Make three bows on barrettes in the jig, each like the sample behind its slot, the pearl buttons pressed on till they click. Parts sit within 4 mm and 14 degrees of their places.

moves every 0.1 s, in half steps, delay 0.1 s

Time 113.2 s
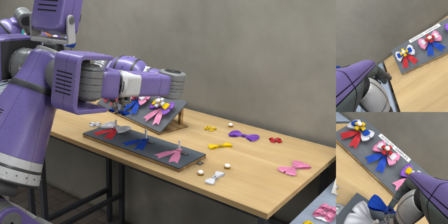C518 R457644689500600500562500579005t515533624i515562625m507544572r490540564e506601631 L380609733500600500439500421096t515512623i521394624m504394625r487393622e312608693

Rt501501500
R499502498
R492508495
R486516492502502499500t500501500
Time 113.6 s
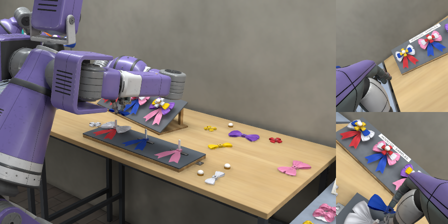C518 R457645689500600500562500579005t516533624i515562625m507544572r490540564e506601630 L380609733500600500439500421096t515512623i521394624m504394625r487393622e312608693

R483520491
R486518492500502500500
R492516495
R499514498
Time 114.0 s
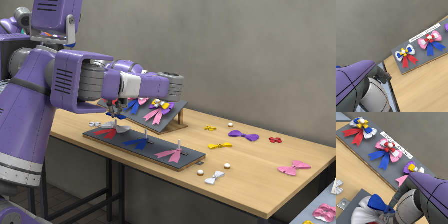C518 R453649687500600500563500578005t516533624i515562625m507544572r490540564e505604632 L380609733500600500439500421096t515512623i521394624m504394625r487393622e312608693

R500512500
R500510500
R500510500
R500508500
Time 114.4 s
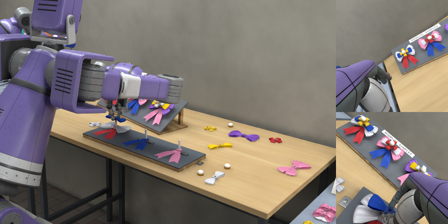C518 R453651687500600500563500578005t516533624i515562625m507544572r490540564e504606632 L380609733500600500439500421096t515512623i521394624m504394625r487393622e312608693

R500506500
hold
hold
hold
